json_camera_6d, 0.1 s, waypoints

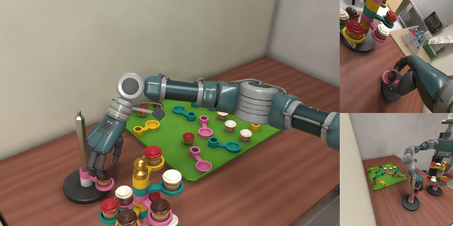R -165 140 988, -12 79 60, -53 46 -72, 51, tips 15 14 124, 24 80 125, 6 80 125, -10 40 66, -22 39 59. Base. Camera 778, 4 -83 -56
{"arm": {"position": [-0.165, 0.140, 0.988], "rotation": [0.842, 0.402, -0.359, -0.525, 0.460, -0.716], "gripper": 0.051, "thumb": [0.015, 0.014, 0.124], "index": [0.024, 0.080, 0.125], "middle": [0.006, 0.080, 0.125], "ring": [-0.010, 0.040, 0.066], "little": [-0.022, 0.039, 0.059]}, "base": [0.000, 0.000, 0.000]}

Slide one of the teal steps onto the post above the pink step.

{"arm": {"position": [-0.118, 0.103, 1.010], "rotation": [0.732, 0.448, -0.512, -0.676, 0.389, -0.626], "gripper": 0.051, "thumb": [0.015, 0.014, 0.124], "index": [0.024, 0.080, 0.125], "middle": [0.006, 0.079, 0.125], "ring": [-0.010, 0.040, 0.067], "little": [-0.021, 0.039, 0.060]}, "base": [0.000, 0.000, 0.000]}
